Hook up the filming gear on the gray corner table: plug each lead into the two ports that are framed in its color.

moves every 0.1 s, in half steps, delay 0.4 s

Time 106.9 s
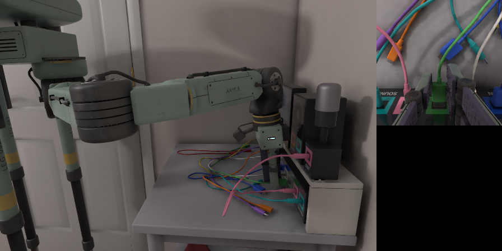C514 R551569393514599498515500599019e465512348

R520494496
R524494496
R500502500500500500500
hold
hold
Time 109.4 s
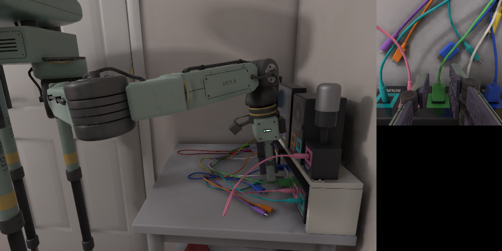C514 R548565394514599498515500599027e463510347

R517504618502476504500e572502566
R519504616502476502500e568502570
R517506616500476502500e562500572
R517504616500476502500e560500580
R517502616500476502500e556504584
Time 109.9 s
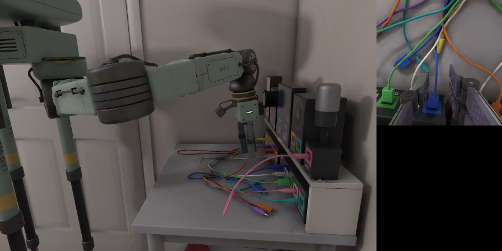C514 R541558417512599500499500600027e472506355

R517504616500478502500e553504590
R517506618500480502500e549502598
R519504616500480500500e541500600
R517502606500482500500e533502594
R512502578500490500500e520500572
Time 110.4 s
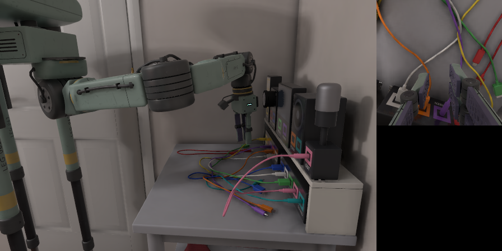C514 R546559451509600502475500597027e490506376

R506502550502494500500
R502502520
R502500504
R500498500500500498500
R500500500
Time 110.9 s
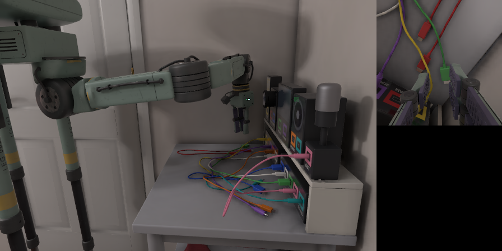C514 R551560480506600503459500591027e500506401

hold
R500514498498490504500
R498534496496474508500
R498550496496472508500
R500550496496484504500
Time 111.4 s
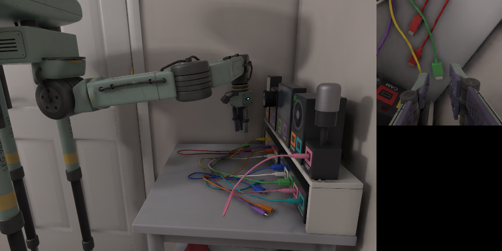C514 R551561483507600503458500591027e501506403

R500538498
R500516500500500500500
R500512498
R502520496e502504494
R504528494
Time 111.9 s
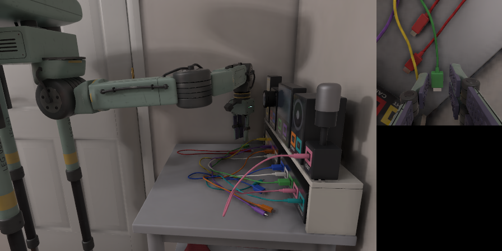C514 R551570482502600501444500583027e501512405

R504522496
R500516498502500496500
R498508500506500490500
R498504500508500490500
hold
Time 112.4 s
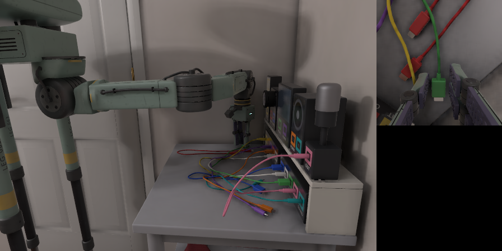C514 R551575481502600501444500583027e501514405

hold
hold
R500502500500500500473
hold
hold
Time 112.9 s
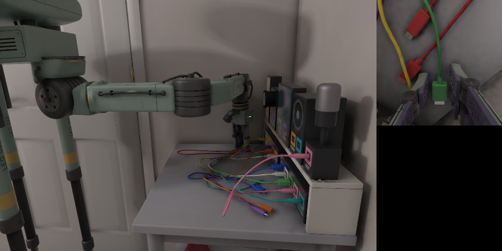C514 R551577481507600505444500583027e500516400

hold
hold
hold
hold
hold
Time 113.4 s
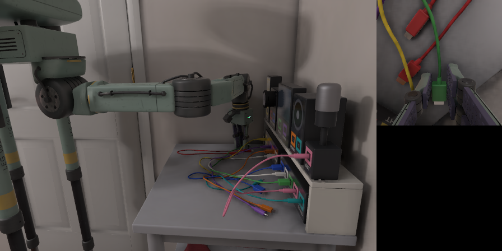C514 R551577481507600505444499583020e500516400

hold
hold
R488474496
R470446492500504498500e494466478
R444426480500510498500
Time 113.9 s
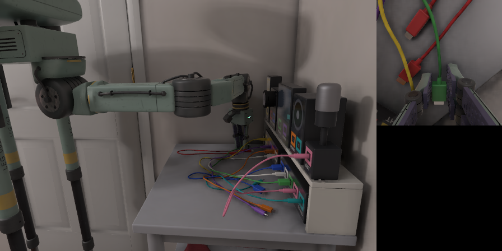C514 R551577481507600505444499583019e500516400

R420422466500518500500
R404434453500524500500
R400450443500526502500e466468426
R408452433500526502500e458466422
R422446422502530500500e450466420
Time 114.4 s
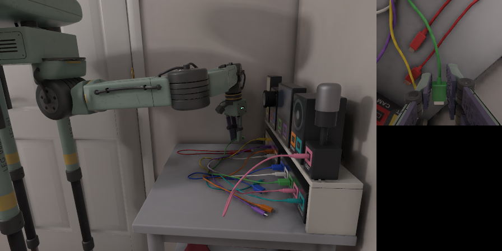C514 R542566478509599505449501586019e499510395

R450436412500532500500e446468422
R479428404500532502500e442466428
R515430406500530502500e448470444
R545436410500530500500e458474460
R578452424500530498500e480482484
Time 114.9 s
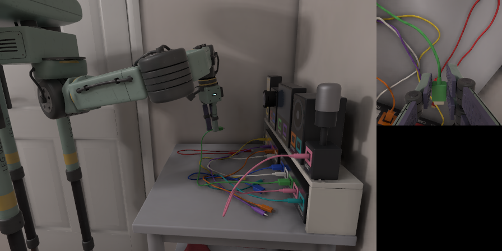C514 R519550460512599504472500596019e488501374

R600472439498528498500e502488506
R614498451498524498500e518498520
R614518461498520496500e526506528
R586532474500514496500
R556538486500510496500
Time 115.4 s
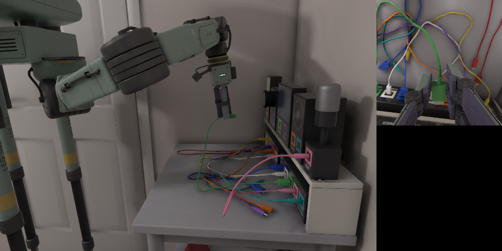C514 R530534437513599501500499600019e476494361

R526526496
hold
hold
R500500500
hold
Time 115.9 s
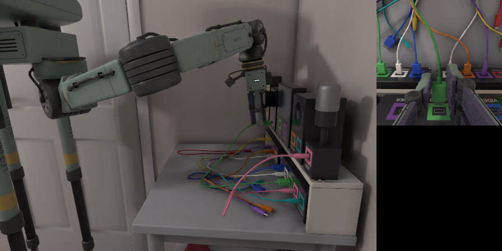C514 R552540429514599498514500599019e481496366

R506500500
R510502500
R510502498500500502500
R510500498
R510500500
R510500500
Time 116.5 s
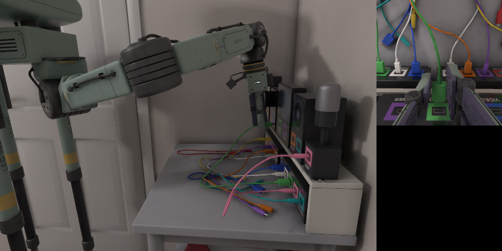C514 R553541429514599498514500599019e482497367

R512500498
R510500498500500498500
R510498498500500496500
R512496498498500494500
R514494498498500494500
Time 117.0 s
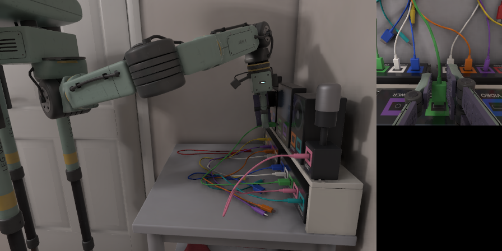C514 R555541429513599498514500599019e483497368

R516494498500500492500
R520494496
R520494496
R520494496498502494500
R524496496e500490504
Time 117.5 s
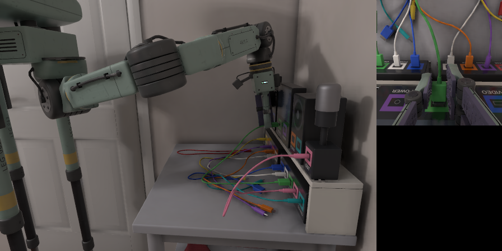C514 R557541429514599497514501599019e484497369

R502502500500500500500e498500498
hold
R500504500
hold
hold
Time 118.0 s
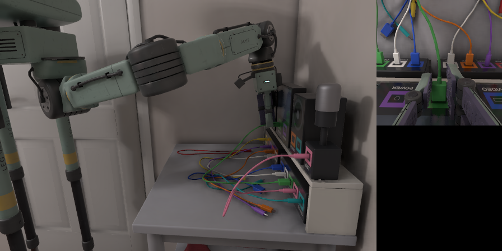C514 R558540429514599497514501599019e485497370

hold
R500500500
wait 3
R500500500500500500510
R500500500500500500508
hold
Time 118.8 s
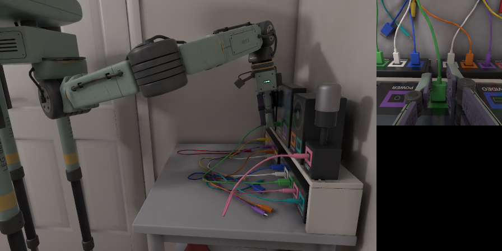C514 R558540429514599497514501599019e484497370

hold
R498498500
R482478502
R462458508
R426460518e476478476
R406476535502500502500e476482476
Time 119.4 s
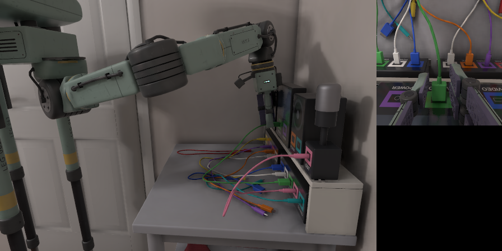C514 R558540429514599497514501599027e484497370

R436490570502500504500e508486516
R481498608e544488566
R517502628500500506500e563488600
R531506626e561494610
R535528616502500504500e553510604
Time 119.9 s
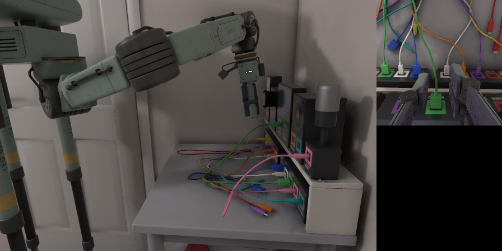C514 R544533433515599498514500599027e480493366

R531558600e540526584
R520594566502500502500
R510614530
R504602506502500500500
R500574500e502534490
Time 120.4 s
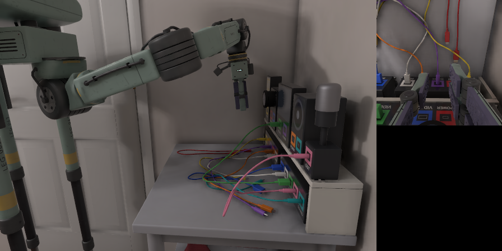C514 R546535463510599498514500599027e494492389

R500540498
hold
R500500500
hold
R498504500500500502496
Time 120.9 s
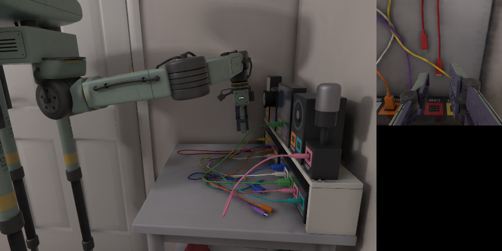C514 R549559472509600499514500599027e498504395

R488528502500500508500
R480554504502500514500
R480562504502500512500
R486550502
R492526502
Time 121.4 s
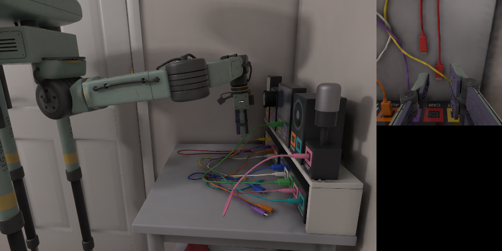C514 R549562472508600499514500599025e498505395

R500510500e500498500
R510506498
R516510496
R518514496
R518514496498500498500
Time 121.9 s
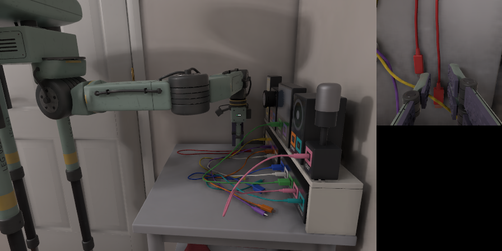C514 R545574473501600500514500599023e499513395

R512512498498500492500
R504510500498500486500
hold
R500502500500500496500
R500502500
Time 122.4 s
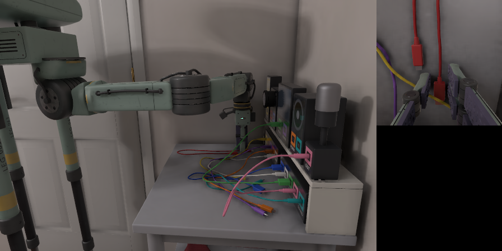C514 R549577472502600499514501599023e499514396

hold
R500502500500500500477
hold
hold
hold
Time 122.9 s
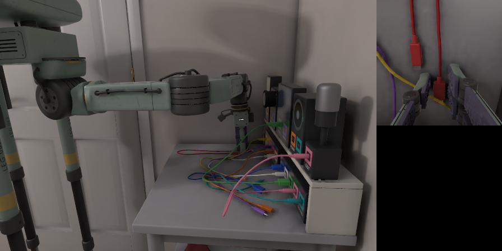C514 R549577472508600499514500599023e499514395

hold
hold
hold
hold
R476488504500500498500
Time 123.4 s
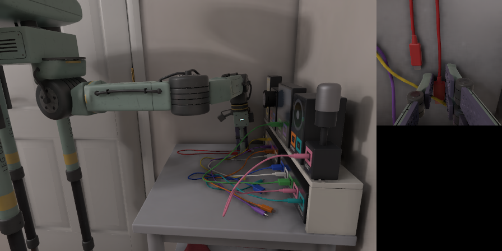C514 R549577472508600499514500599015e499514395

R452470506498500494500e492478478
R446442506498500482500e490452478
R460420504496500472500
R502408494494500464500
R550414482494502462500
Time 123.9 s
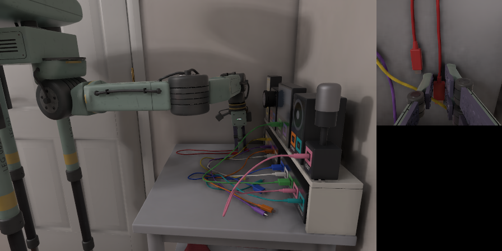C514 R546576473509600499514500599015e499513394

R588458478496502464500e494470498
R602510479496500468500e500498500
R592524483496500478500e506514508
R568516488e506512510
R536504494
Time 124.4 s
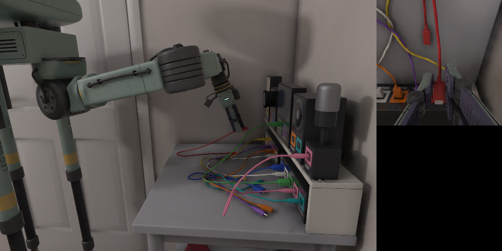C514 R544556472535593495514500599015e495499389

R512498498
R502494502
R500492500
R500490500
R500484500
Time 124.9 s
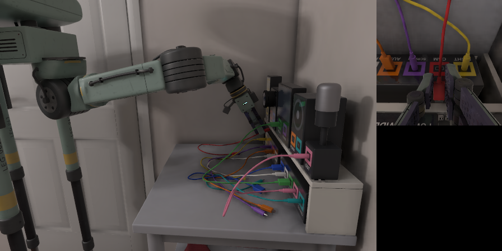C514 R564558468549587492515500599015e496500391

R500478500
R502478500
hold
R502490498500500496500
R500498498
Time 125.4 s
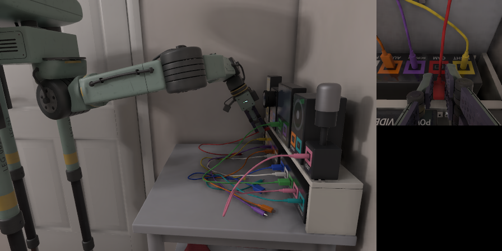C514 R564557468547588493515500599015e496500391

R496504500
R478506502
R460510504
R466530504500498502500e498506492
R484552504500496502500e502518496
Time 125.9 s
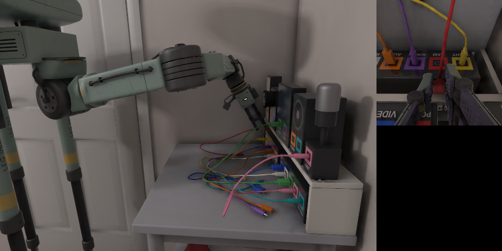C514 R564555468548587493515500599015e496499390

R498562500500498502500e504528498
R500560500e504528500
R498538500
R498512500
hold
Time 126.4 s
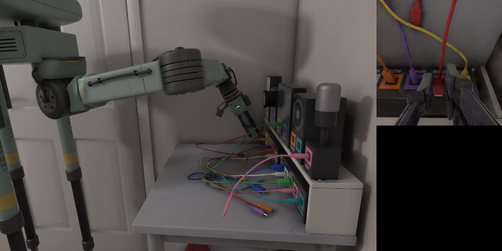C514 R558563469549587493513500599015e495501389

hold
R502500500
R506500500500498500500
R510500498500496498500
R510500498
R510500498
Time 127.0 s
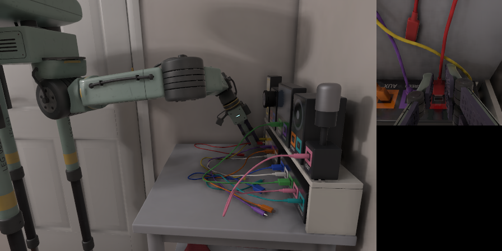C514 R558570469549587494513500599015e496505389

R510498498
R510498498
R510500498
R512500498
R514500498
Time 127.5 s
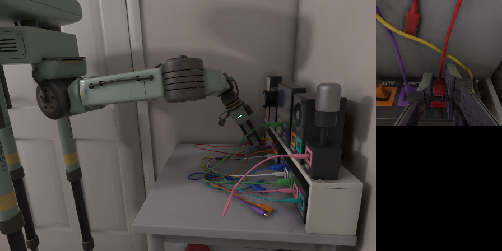C514 R560570468549587494511500599015e496505389

R516502498
R520502498
R522502498
R524502496
R502502500500500500500
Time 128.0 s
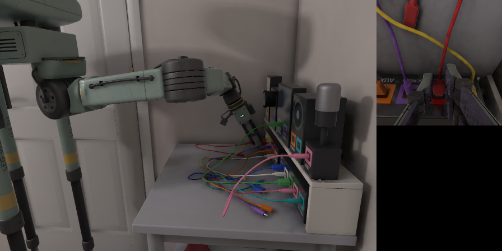C514 R561569468549587494511500599015e496506389

R494502500500500498500
hold
hold
hold
hold
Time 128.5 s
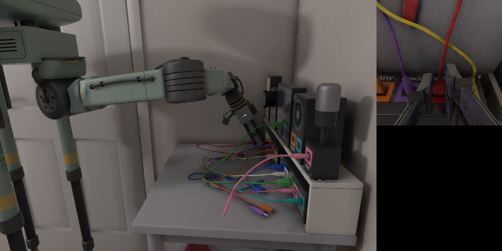C514 R563569468548587494512500599015e497506390

R500500500500500500500
hold
hold
hold
R498500500500500500512
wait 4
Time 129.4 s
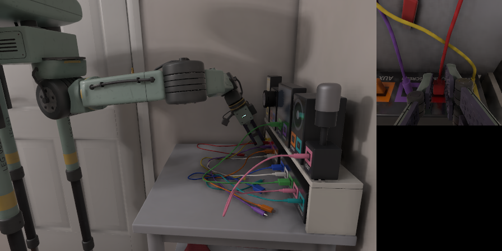C514 R563570468549587494512500599015e496506389

R486488502
R464470504
R442456506500500512500
R430452508502502530500e496472500
R422464504504504544500e496484496
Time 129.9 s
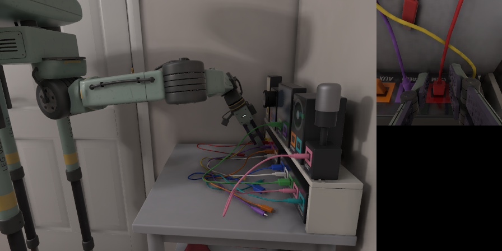C514 R563570468549587494512500599027e496506389

R416484496506504550500e498502494
R424500490506502544500e498514490
R442506490504502532500
R464508492502502520500
hold
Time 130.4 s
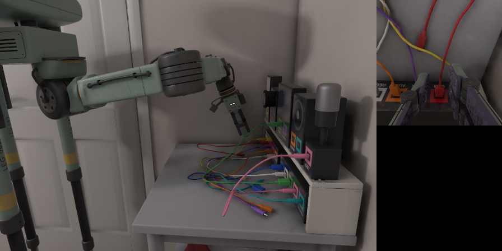C514 R547560469533594496513500599027e495501387

hold
hold
R504516498502518504493
R508532496502536508500
R512542496502542510500
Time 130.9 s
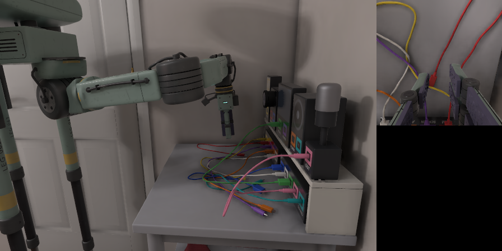C514 R534560467509600499514500599027e494504385

R512544498504540508500e504524504
R510542498502526504500e502518502
R506536498500508502500e500516498
R502524498e500510500
R502508498
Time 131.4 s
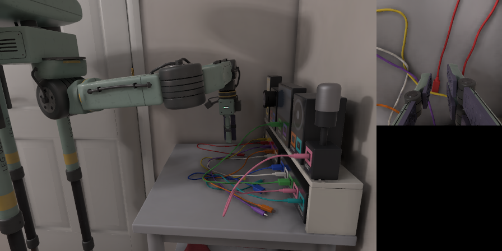C514 R536566467504600498534500594020e495508386

R506508496
R512510492
R514516492
R514514492500500498500
R508510496498500492500
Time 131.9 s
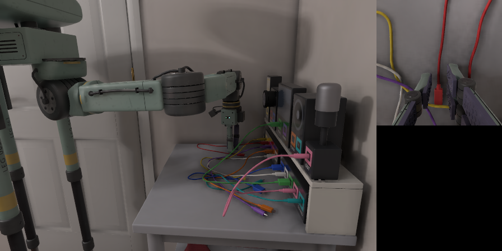C514 R537574466501600499545500589020e496512386

R502508500494500488500
R498504502496500490500
hold
hold
R502502498
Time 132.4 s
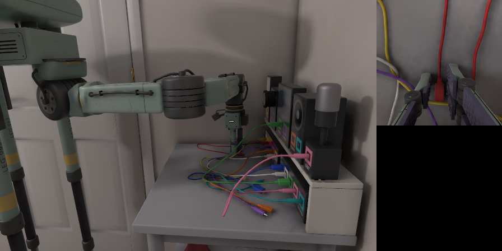C514 R541577464503600498545500589020e495513386

R504502498
R506502496498500500500
hold
R504502498
hold
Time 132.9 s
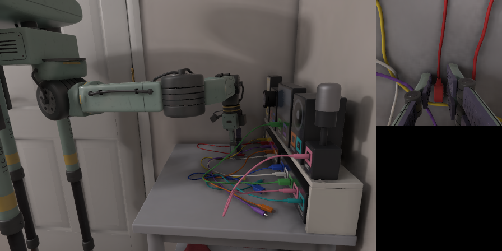C514 R540577465508600497545499589020e495513386

hold
hold
R500502500500500500480
hold
hold
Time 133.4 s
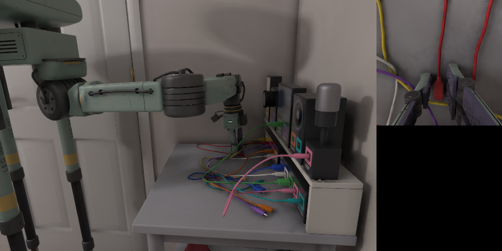C514 R541577464508600496545500589020e495513386

hold
hold
hold
hold
hold
hold
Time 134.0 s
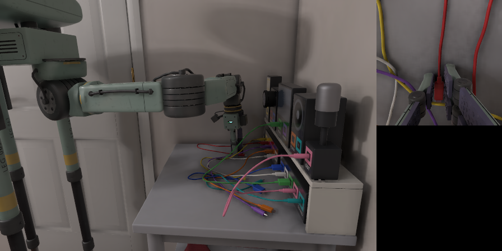C514 R541578464508600497545500589013e495513386

hold
R482488508
R464472518498498496500
R456452522494490486500e500458506
R464436518490482476500e498442508
R496426504488478470500e492436500
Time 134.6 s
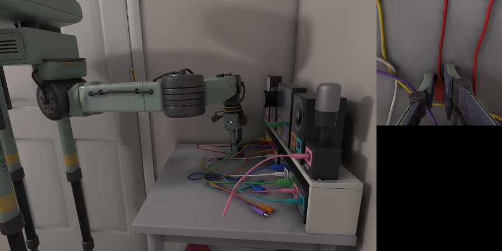C514 R541578464508600496545500589012e495513386

R532424490488476466500
R566438478488476464500
R584462474490478464500
R594498475492478466500e490496480
R592526481496482470500e496512486
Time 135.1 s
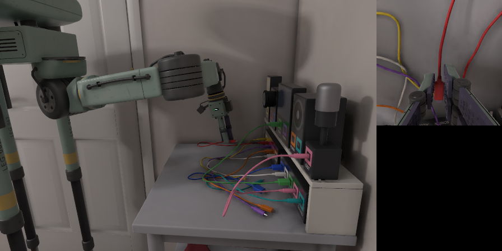C514 R534564468524597492534499594012e495501386

R578528488498488482500e502518496
R558516492e504514502
R532504496500500496500
R510498498500500494500
R500496500500500490500
